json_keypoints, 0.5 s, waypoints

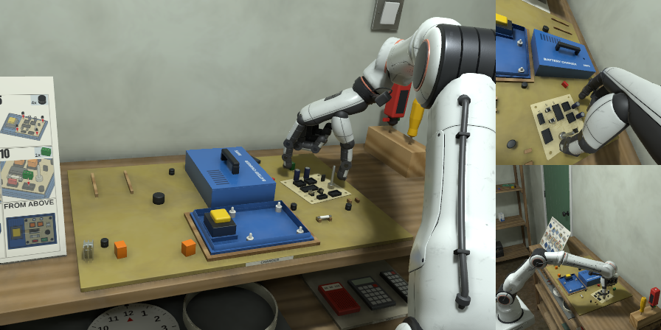R 637 -307 874, -1 0 -100, 76 65 0, 71, tips 21 3 177, 21 129 178, 9 62 106, -14 57 94, -30 55 85. Base. Camera -108 389 1310, 75 -52 -41, -53 -84 9
{"arm": {"points": [638.2, -307.4, 994.3, 602.6, -336.5, 874.5, 672.1, -277.7, 874.1], "thumb": [21.1, 3.2, 176.7], "index": [21.2, 129.1, 178.3], "middle": [9.0, 62.0, 105.6], "ring": [-13.7, 56.9, 94.0], "little": [-30.1, 55.3, 84.5]}, "base": [0.0, 0.0, 0.000]}

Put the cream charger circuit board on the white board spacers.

{"arm": {"points": [637.6, -307.7, 979.8, 603.9, -335.5, 859.8, 671.2, -279.5, 859.9], "thumb": [21.1, 6.2, 176.7], "index": [21.2, 126.1, 178.3], "middle": [9.0, 62.0, 105.7], "ring": [-13.8, 57.3, 94.0], "little": [-29.7, 55.4, 84.5]}}
